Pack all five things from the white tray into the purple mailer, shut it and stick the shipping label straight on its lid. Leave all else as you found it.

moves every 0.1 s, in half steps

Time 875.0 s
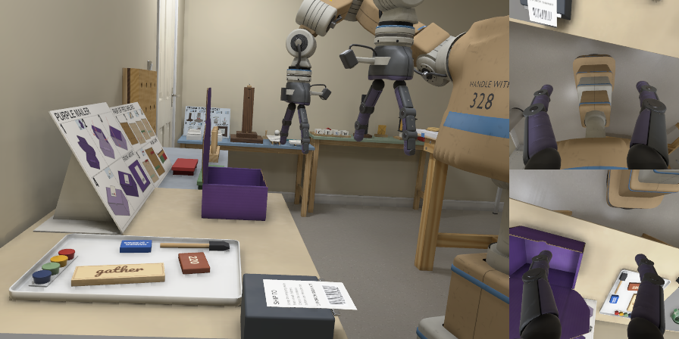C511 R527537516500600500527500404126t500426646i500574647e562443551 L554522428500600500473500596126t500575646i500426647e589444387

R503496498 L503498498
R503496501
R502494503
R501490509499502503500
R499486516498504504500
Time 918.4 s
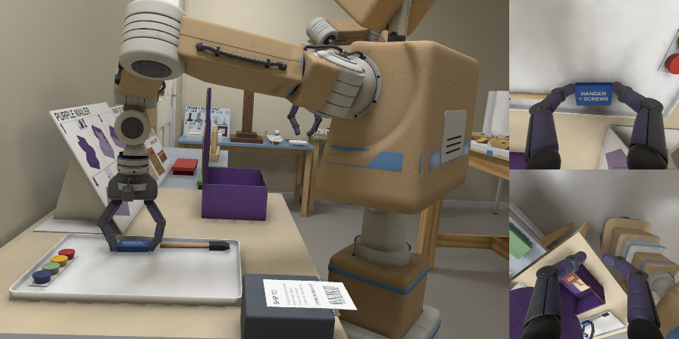C511 R542536590500600500583500444023t500480646i500519646e595456601 L445584456500600500402500482054t500535646i500464646e464489412

hold
hold
L508460504500502500500
L517424515
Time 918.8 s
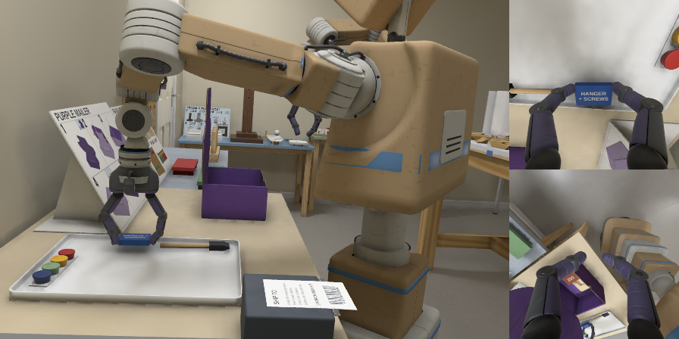C511 R542536590500600500583500444023t500480646i500519646e595456601 L446579457500600500401500483054t500535646i500464646e465488411

L542430537500502500500
L568452560
L577468571499504498500
L580474574499506498500
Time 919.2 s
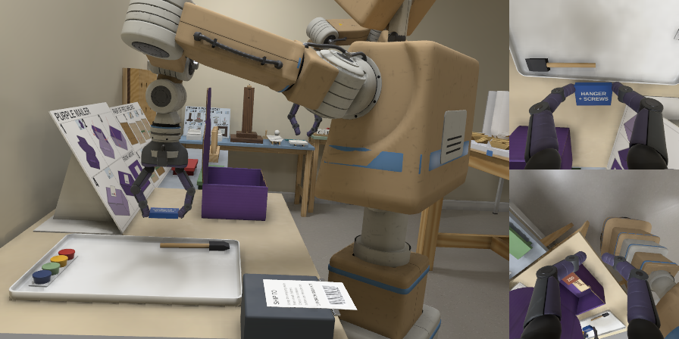C511 R542536591500600500583500444023t500480646i500519646e595456601 L459569469499600500401499485054t500535646i500464646e464482418

L583476574
L583478574502504499500e498470582
L586478577501504497500
L586476577501504497500
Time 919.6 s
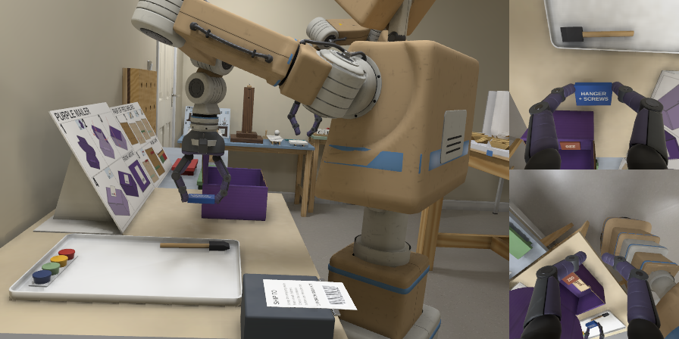C511 R542536590500600500583500444023t500480646i500519646e595456601 L475565484499600500401499487054t500535646i500464646e464476436

L585476575502504499500
L580478574502506499500
L574480580
L563482588501504497500e540484597
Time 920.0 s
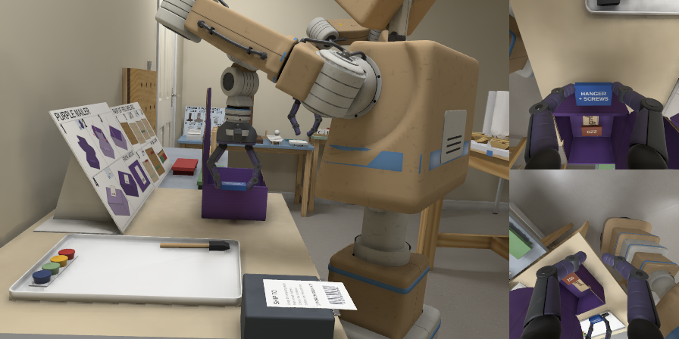C511 R542536591500600500583500444023t500480646i500519646e595456601 L494560503500600500400500491054t500535646i500464646e469471457

L541484598499504498500
L518486604500504500500
L498492606503504501500
L479500604503504501500
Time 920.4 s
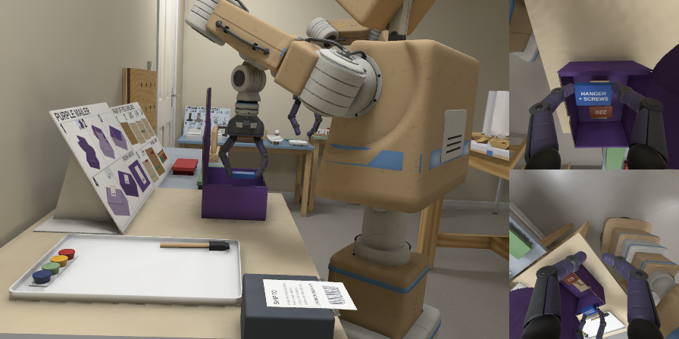C511 R542537591500600500583500444023t500480646i500519646e595455602 L496559527500600499400500494054t500535646i500464646e479470477

L472518594503504501500
L476538577
L484564547
L492584520
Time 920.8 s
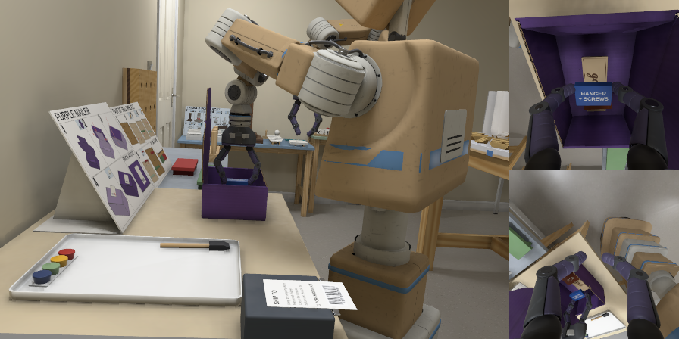C511 R542537591500600500583500444023t500480646i500519646e595455602 L493570541501600499400501496054t500535646i500464646e488479490

L495576503
L496558498t500488498i500519497
L498532497t500496499i500507499
L499510496t500501500i500499500
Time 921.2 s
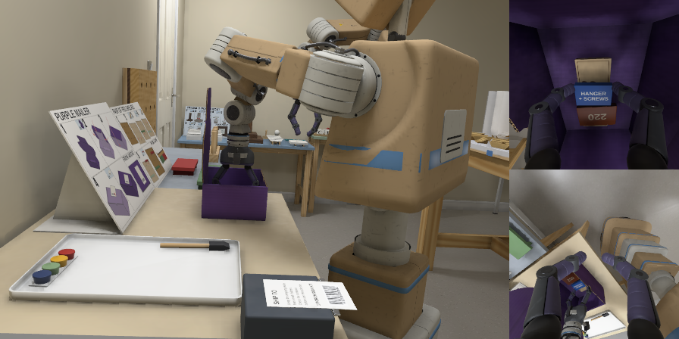C511 R542536591500600500583500444023t500480646i500519646e595455602 L492581542500600499400500496055t500536646i500463646e488487493

Lt500503500i500497500
Lt500505500i500495500
Lt500507500i500494500
Li500496500
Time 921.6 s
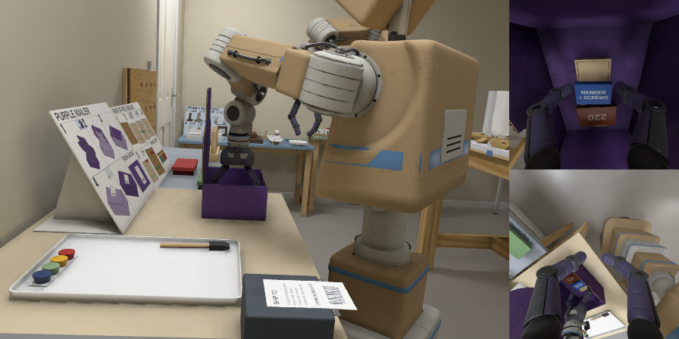C511 R542536591500600500583500444023t500480646i500519646e595455602 L492581542500600500400500496067t500542646i500458646e487487493

Lt500503500i500498500
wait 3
L499498496
L498498494
hold
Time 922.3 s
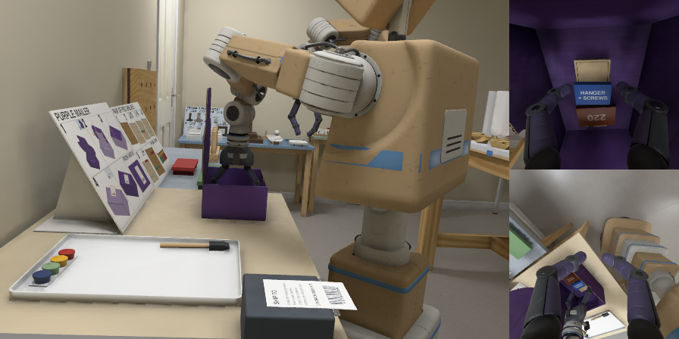C511 R542537591500600500583500444023t500480646i500519646e595455602 L492581542500600500400500496069t500543646i500457646e487487492

hold
hold
L502456492506502501500
L503414486512502499500t500494500i500506500e476436458
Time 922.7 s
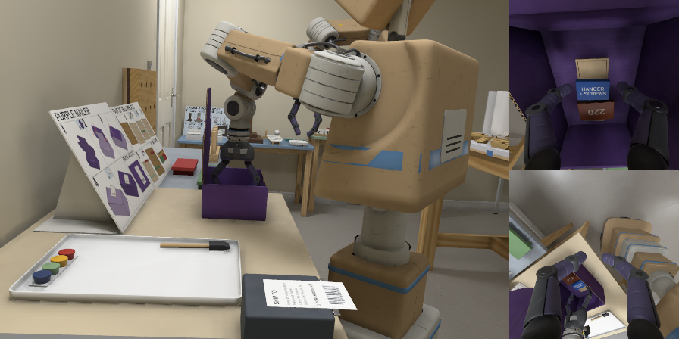C511 R542537591500600499583500444023t500480646i500519646e595455602 L492575541500600503400500496069t500543646i500457646e486485490

L504402471515500497500t500488500i500512500
L510410452515498494500t500488500i500512500
L518442427510498490500i500508500
L522468405504500485500t500496499i500507499
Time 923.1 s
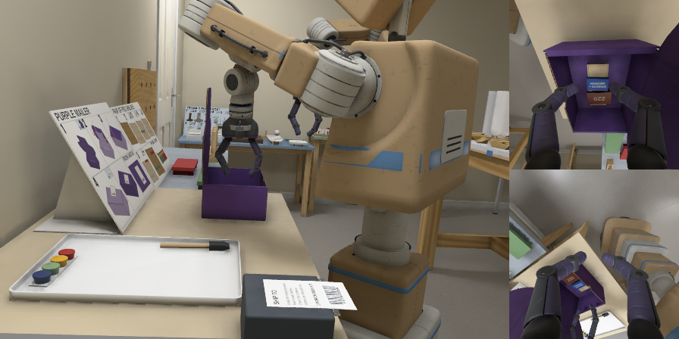C511 R542536591500600499583500444023t500480646i500519646e595456602 L495559529504599513400505496046t500531646i500469646e476473474

L520486394501500484500t500496500i500504500
L512492390500500486500t500496499i500506499
L492498394499502488500t500490498i500514497
L470502397499502491500t500498500i500503500e470512389
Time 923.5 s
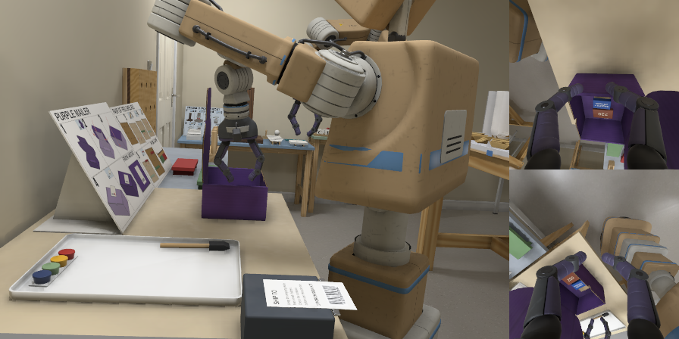C511 R542536591500600499583500444023t500480646i500519646e595456602 L496558509512598515401513496034t500526645i500475645e466474452

L450508403499500496500t500494499i500509498e480514390
L436512413501500502500t500505502i500493502e489520396
L430512422e497522407
L426512424501500504500e503524413
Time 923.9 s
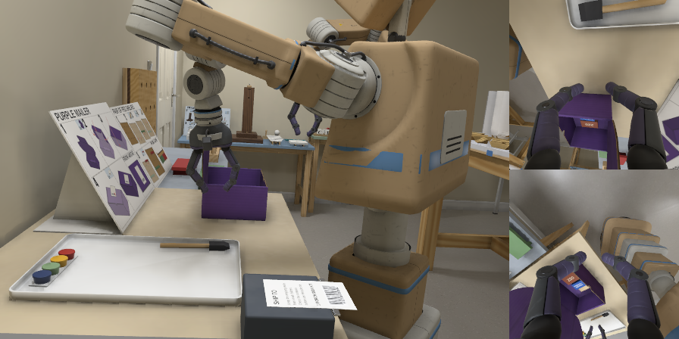C511 R542536591500600500583500444023t500480646i500519646e595456602 L480561488513598516401514497035t500527646i500475646e463478427

L427512426502500506500e508526417
L426512424502502506500e514526425
L426512427502502506500e517524433
L426512427502500506500
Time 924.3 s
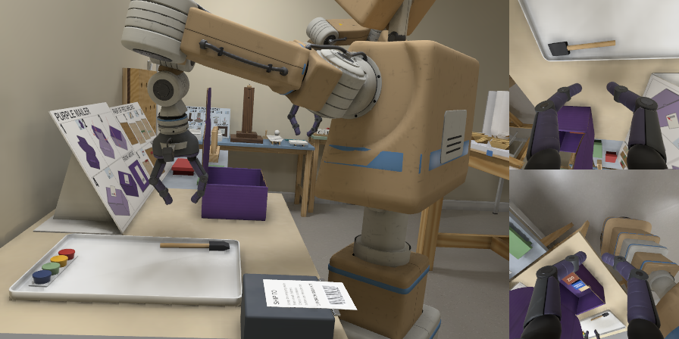C511 R542536590500600500583500444023t500480646i500519646e595456602 L463564472510598519401510498038t500528646i500473646e467484409

L425512426502500506500
L427512426500500507500
L425512426501500509500
L427512429
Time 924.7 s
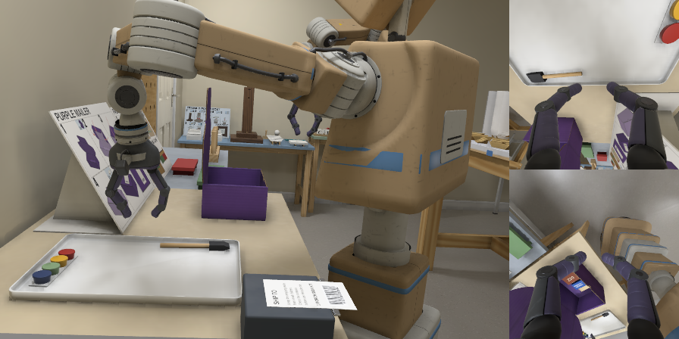C511 R542536590500600500583500444023t500480646i500519646e595456602 L446567455506598521400507499038t500528646i500473646e471490398

L427512429502500506500
L425512426503500508500
L426510427501500509500e499498503
L423510427500500507500
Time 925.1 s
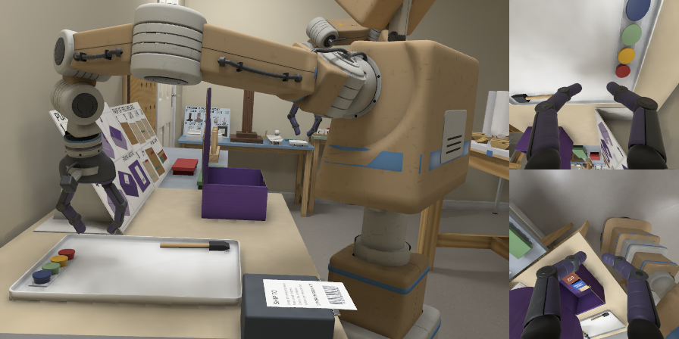C511 R542536590500600500583500444023t500480646i500519646e595456602 L429571439503597523400504499038t500528646i500473646e473492395

L423508427500500507500
L430508434500500507500
L456502460500500507500
L485498489
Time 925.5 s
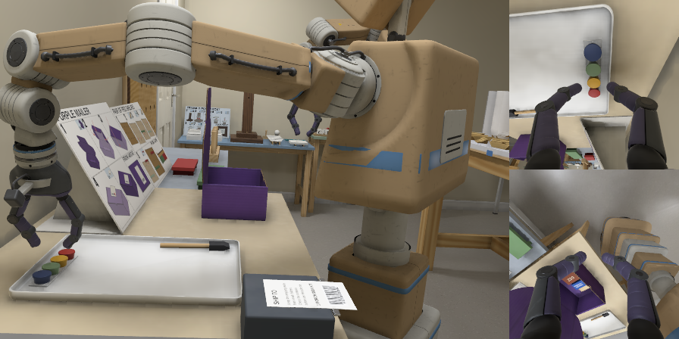C511 R542536590500600500583500444023t500480646i500519646e595456602 L417573428500597525400501500038t500528646i500473646e469492400

hold
hold
hold
hold
L504496502
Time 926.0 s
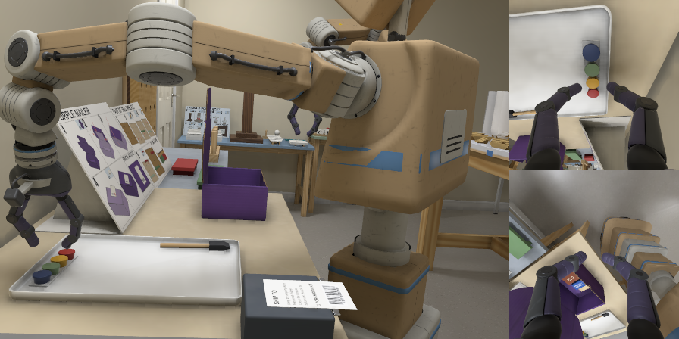C511 R542536590500600500583500444023t500480646i500519646e595456602 L417573428500597524400500499038t500528646i500473646e469492400

L506496505
hold
hold
L508498502501500497500
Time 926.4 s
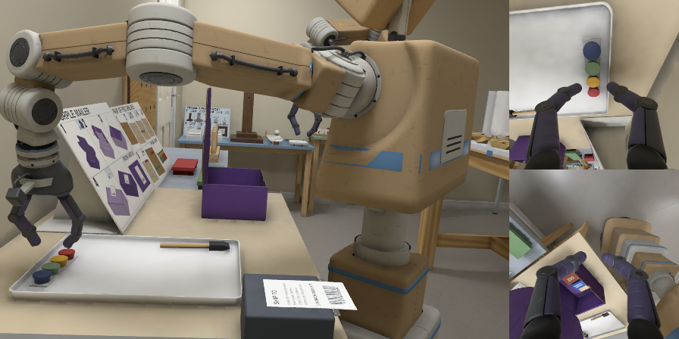C511 R542536590500600500583500444023t500480646i500519646e595456602 L417573428499597524400500499038t500528646i500473646e470492400

L526512506501502487500
L543526509500502478500
L534528508499502484500
L519524504500500493500
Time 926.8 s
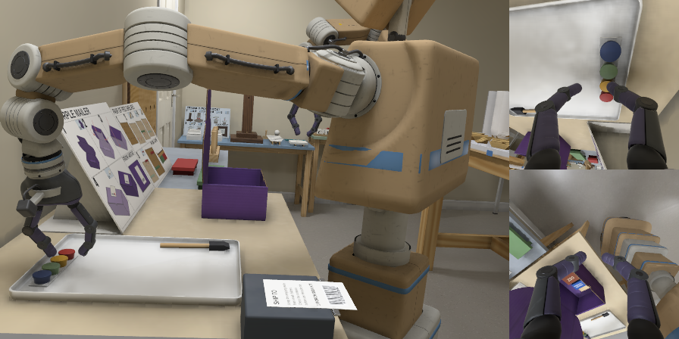C511 R542536590500600500583500444023t500480646i500519646e595456602 L424578430511597524401511501038t500528646i500473646e468493403

L508510502501500497500
L506500501
L513500501
L520500501
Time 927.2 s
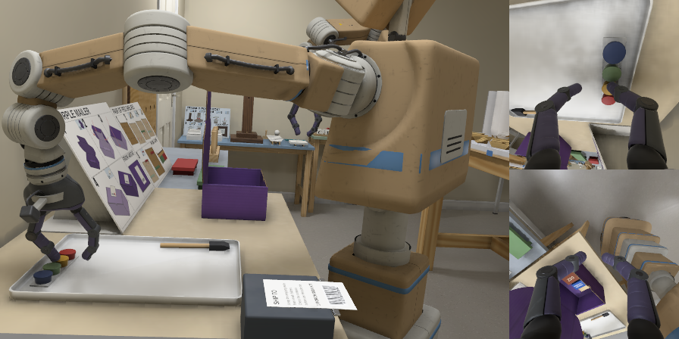C511 R542536590500600500583500444023t500480646i500519646e595456602 L425580430512596524401512501038t500528646i500473646e468494402

L524500500
L523500499
L516500499
L507498500t500501500i500498500
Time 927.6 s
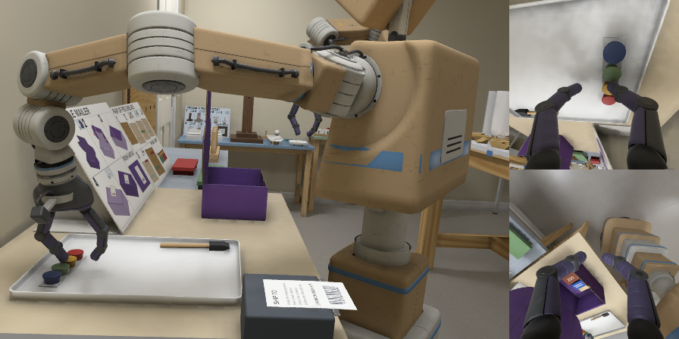C511 R542536590500600500583500444023t500480646i500519646e595456602 L428580430511596524401511501039t500528646i500473646e470495398

L497486499499500503500t500502500
L487472499500500507500
L473470499500500514500t500501500
L464478500501500519500
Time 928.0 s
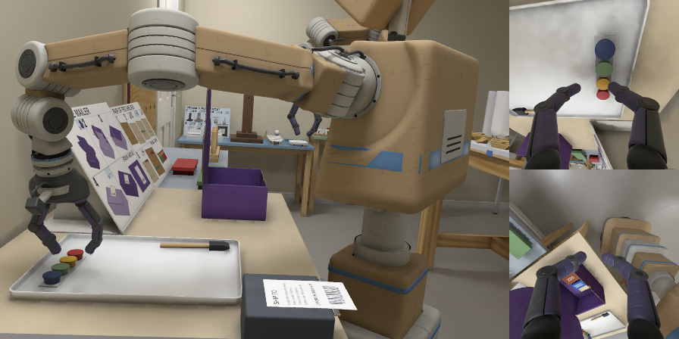C511 R542536590500600500583500444023t500480646i500519646e595456602 L424576430506597524400506501042t500530646i500471647e471493398

L476488500499500513500
hold
L501496502
hold
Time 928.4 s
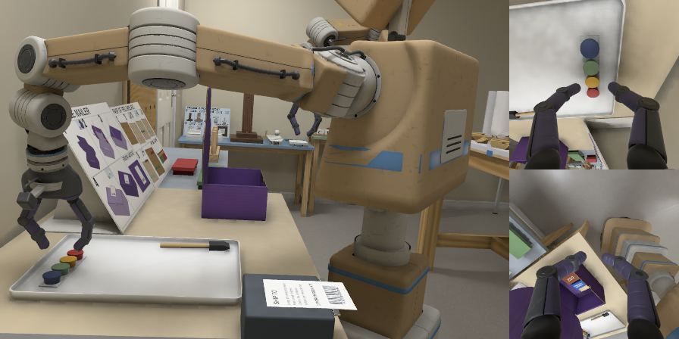C511 R542536590500600500583500444023t500480646i500519646e595456602 L421575430501597524400500501042t500530646i500471647e471493397

L503500501
L503518498
L505538497
L503540498
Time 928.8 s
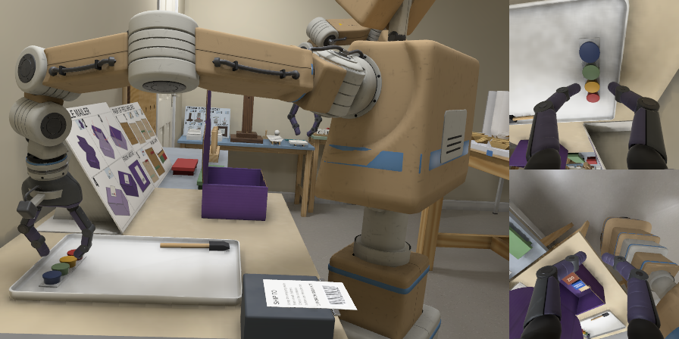C511 R542536590500600500583500444023t500480646i500519646e595456602 L421578430501597524400500501042t500530646i500471647e470495398

L503530498501500502500
L503514501
L503502501
hold
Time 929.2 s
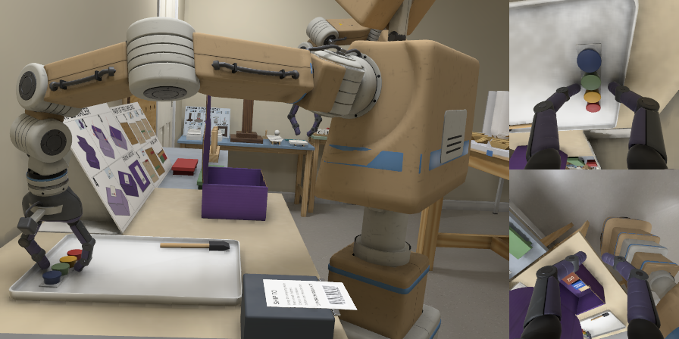C511 R542536590500600500583500444023t500480646i500519646e595456602 L421584430500597524400500501042t500530646i500471646e470497398

L503498501t500495500i500504500
hold
hold
Lt500495500i500504500
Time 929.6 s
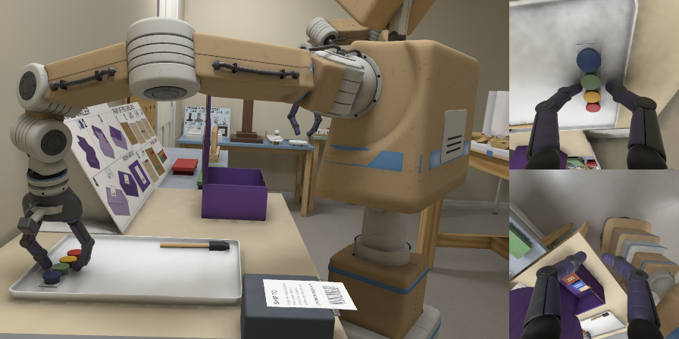C511 R542536590500600500583500444023t500480646i500519646e595456602 L421584430500597524400500501035t500526646i500474646e470497398

Lt500495500i500504500
Li500504500
Lt500495500i500504500
Lt500495500i500504500
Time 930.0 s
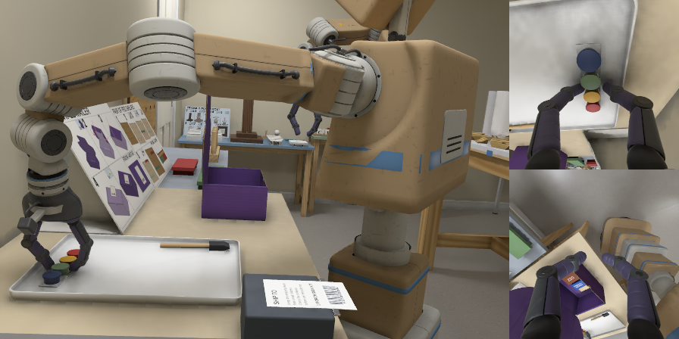C511 R542536590500600500583500444023t500480646i500519646e595456602 L421584430500597524400500501025t500520646i500478646e470497398

Lt500495500i500504500
Lt500495500i500504500
Lt500495500i500504500
Lt500495500i500504500
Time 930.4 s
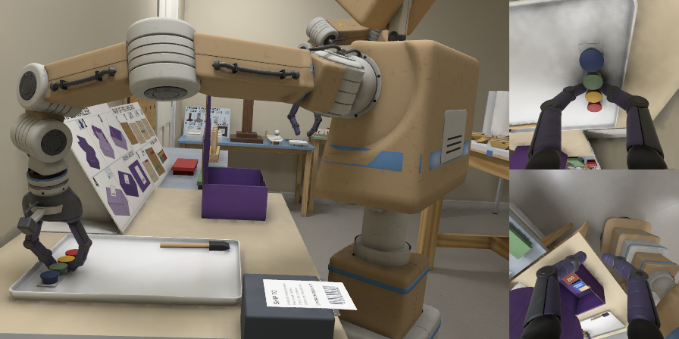C511 R542536590500600500583500444023t500480646i500519646e595456602 L421584430500597524400500501018t500516646i500481646e470497398

Lt500495500i500504500
Lt500499500i500505500
Li500502500
Lt500493497i500508497
Lt500487495i500516494
Lt500483492i500522490
hold
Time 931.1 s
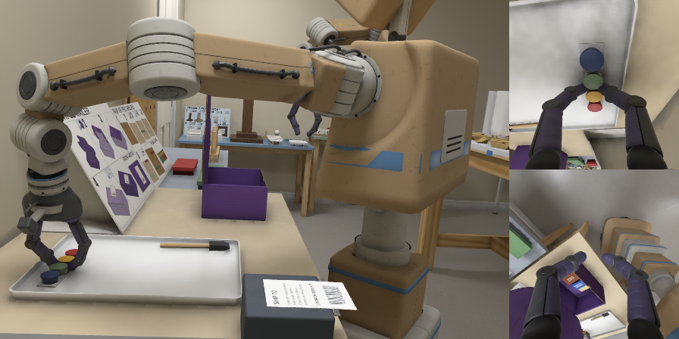C511 R542536590500600500583500444023t500480646i500519646e595456602 L421584430500597524400500501013t500513646i500483646e470497398

hold
L508462504
L516430513
L540432538499500498500t500487494i500521491
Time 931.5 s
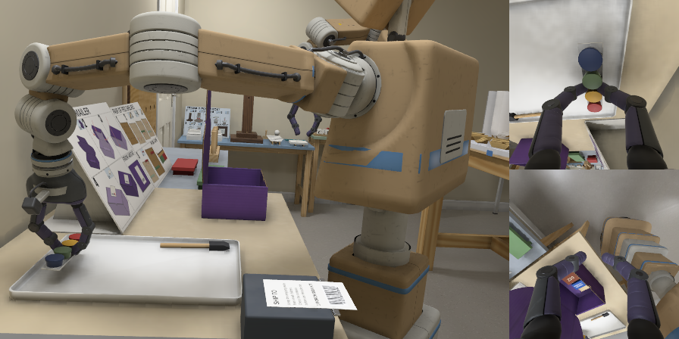C511 R542536590500600500583500444023t500480646i500519646e595456602 L422577431500597524400500501013t500512645i500483647e472495396

L564454558497498495500t500485494i500523490
L575470570495498493500
L577478573497500492500
L579480577498500494500
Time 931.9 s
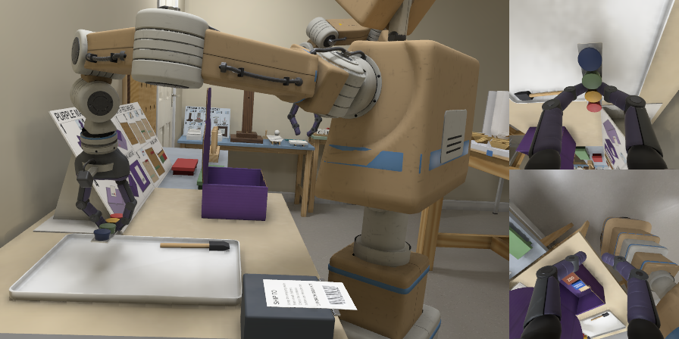C511 R542536590500600500583500444023t500480646i500519646e595456602 L439569447503598521400503500013t500512646i500482647e473493394

L579482577498500494500
L581482575497500492500
L578482575497500492500e478476542
L578482575498500494500e478470549
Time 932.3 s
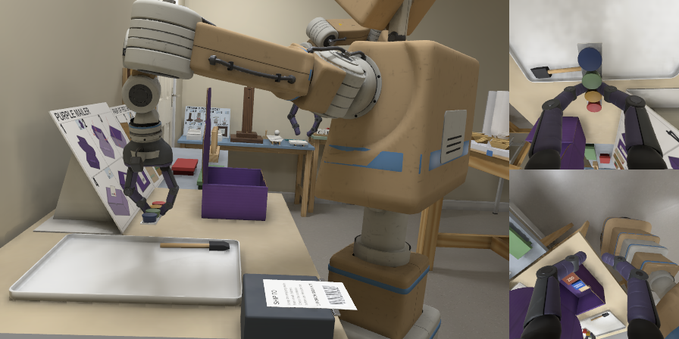C511 R542536590500600500583500444023t500480646i500519646e595456602 L455566463506598519400506499013t500511646i500482647e470490400

L578480575498500494500
L581480575498498494500
L582482577497498492500
L579482577497500492500
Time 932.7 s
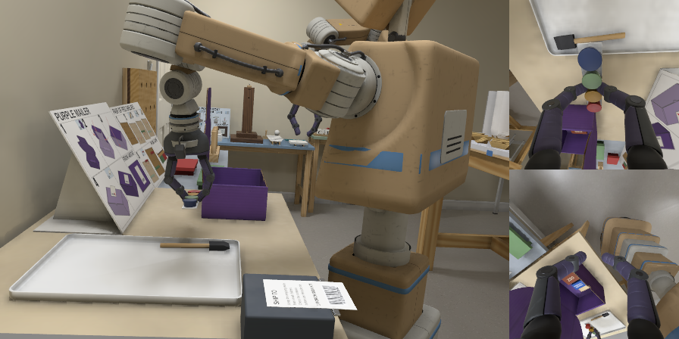C511 R542536590500600500583500444023t500480646i500519646e595456601 L472563480510598516401510498013t500511646i500482647e465484414

L579482577498500494500
L578482575498500494500e490474592
L579482577498500494500e496474597
L573482578499498496500e505478599
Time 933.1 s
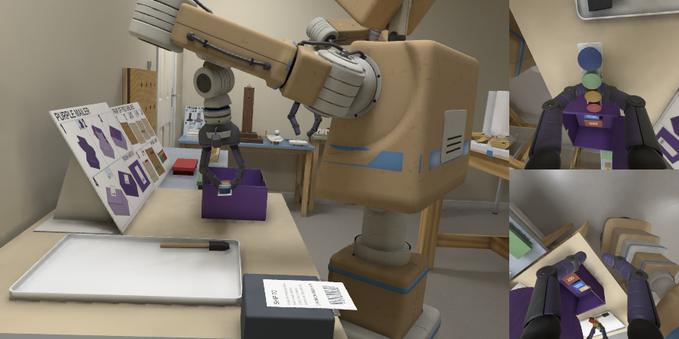C511 R542536591500600500583500444023t500480646i500519646e595455601 L487560494513598515401513497013t500511646i500482647e463479434

L567484583499498496500e511482601
L551486591502500499500e519486601
L531488598505500504500t500487494i500522490
L511490601507500507500t500486493i500524489
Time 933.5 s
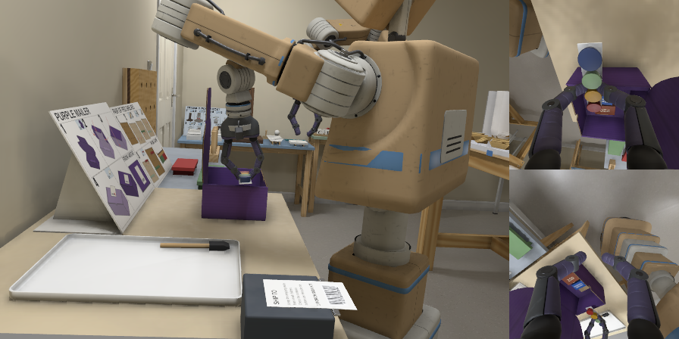C511 R542536591500600500583500444023t500480646i500519646e595456601 L497557514512598515401513496013t500512646i500482647e467475456

L495494603510498510500
L484496601509498513500
L480500598510500515500
L480516591509500513500
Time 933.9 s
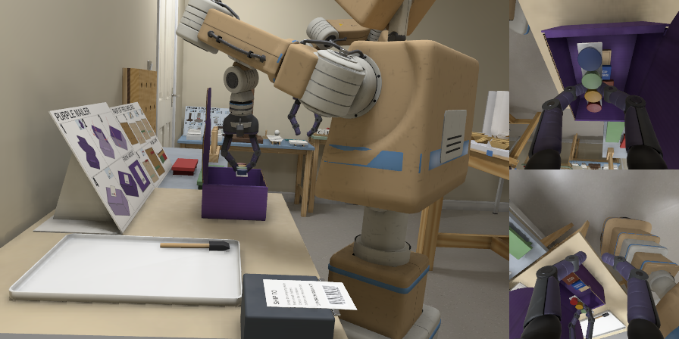C511 R542536591500600500583500444023t500480646i500519646e595455601 L495558540503598521400504496013t500512646i500482647e475475474

L481536578510498510500
L486560551507500507500
L491578518503500505500e505546525
L494574502
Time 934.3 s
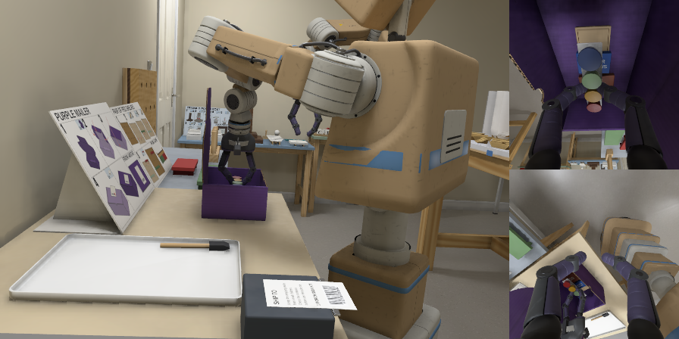C511 R542537591500600500583500444023t500480646i500519646e595455602 L493570550500597523400501496013t500511646i500482647e480483484

L496554498i500523489
L498530497t500493496i500516493
Lt500506499i500502497
Lt500515500i500492499
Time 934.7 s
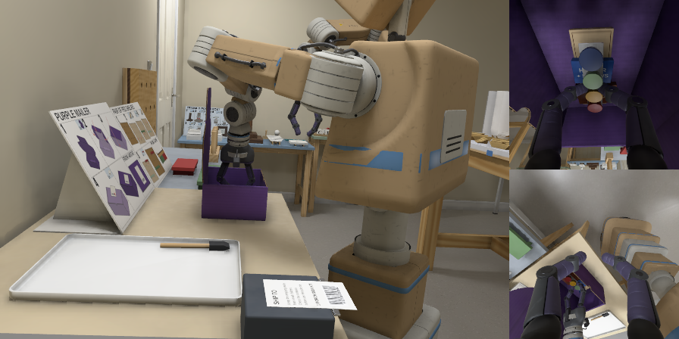C511 R542536591500600500583500444023t500480646i500519646e595455602 L492578550499597524400500496014t500515645i500484646e479488485

Lt500516501i500489500
Lt500513501i500488501
Lt500505501i500494501
Lt500501500
Lt500499500
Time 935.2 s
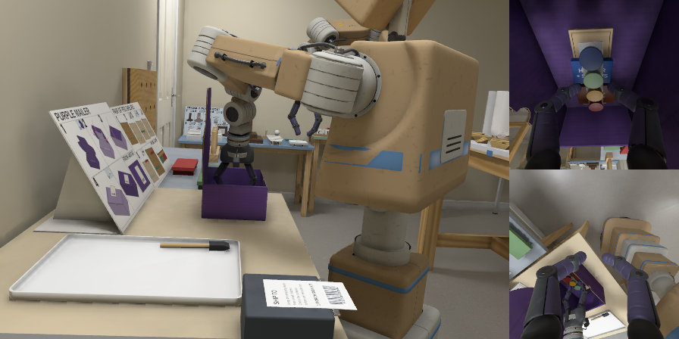C511 R542536591500600500583500444023t500480646i500519646e595456602 L492578550499597524400500496040t500529646i500472647e479488485

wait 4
L500498493
hold
hold
hold
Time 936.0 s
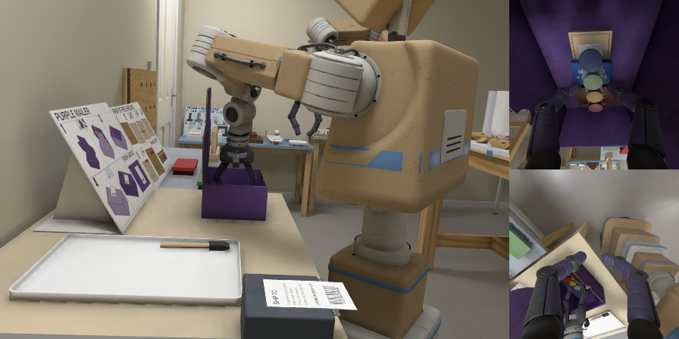C511 R542536591500600500583500444023t500480646i500519646e595455602 L492578549499597524400500496039t500528646i500472647e479488485

L501454494
L501414487500502500500i500501500
L501412466500512500500t500495499i500507498
L504432446500522500500t500497500i500503500
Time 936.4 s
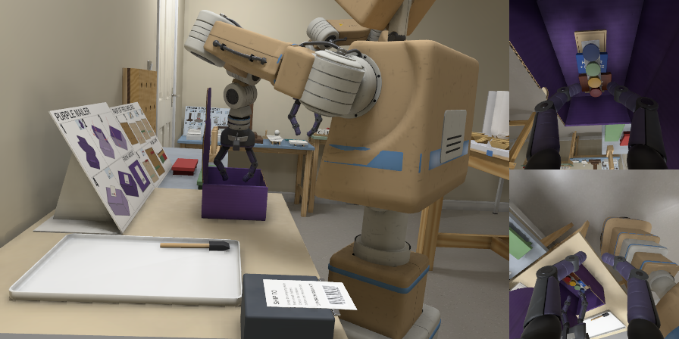C511 R542536591500600499583500444023t500480646i500519646e595455602 L492565546499597524400499500037t500527646i500473646e477480480

L502458433500530500500t500494499i500508498
L502482428499534498500t500500501i500500501
L503494430499536498500i500499501
L505496429499538498500i500497501e475494442
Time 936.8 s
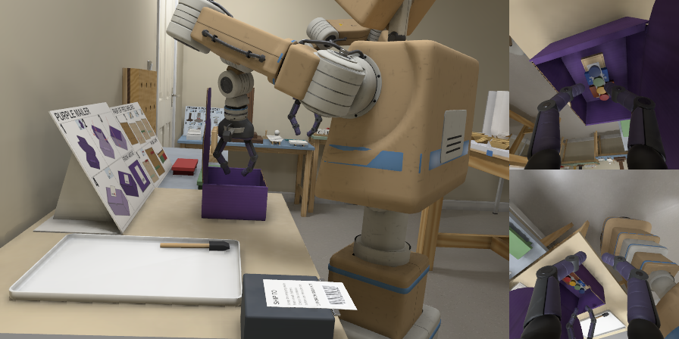C511 R542536591500600500583500444023t500480646i500519646e595456602 L492559532505597524403499524030t500524646i500477646e471475466

L502496426499538498500t500501500e478492440
L502498428500536500500
L502500428500536500500
L500502430497536499500
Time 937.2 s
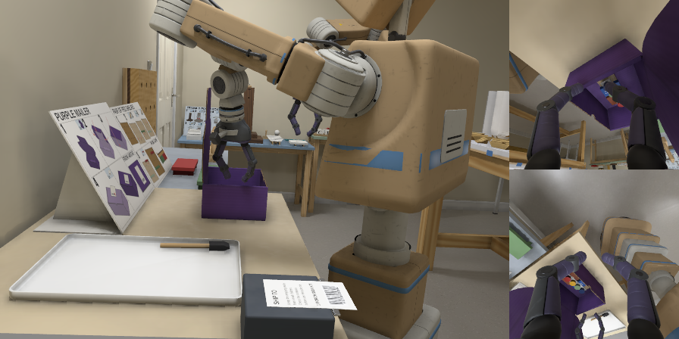C511 R542536591500600500583500444023t500480646i500519646e595455602 L493559516512597522413499550033t500525646i500476647e466474452

L497506429497536499500
L497508429498538501500
L496510430500538500500
L494514431499536498500
